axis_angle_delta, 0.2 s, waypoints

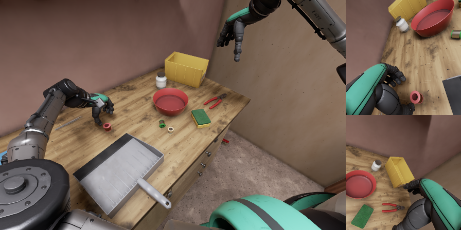R 552 11 340, 0 0 -100, 100 0 0, 96, tips 15 -12 123, 21 106 124, 4 106 125, -13 107 122, -28 104 102. L 583 466 70, 1 1 -100, -86 50 0, 54, tips 15 -12 124, 21 -81 125, 4 -81 125, -12 -82 122, -27 -84 109. Camera 91 331 539, 68 -22 -70, -24 -97 6

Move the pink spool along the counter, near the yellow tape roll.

right position: 0.1 0.0 0.0
left position: -0.8 0.0 0.0; rotation: -0.27 0.89 -0.36 0.2; gripper: 5.4; thumb: 0.0 0.0 0.0; index: 0.0 0.0 0.0; middle: 0.0 0.0 0.0; ring: 0.0 0.0 0.0
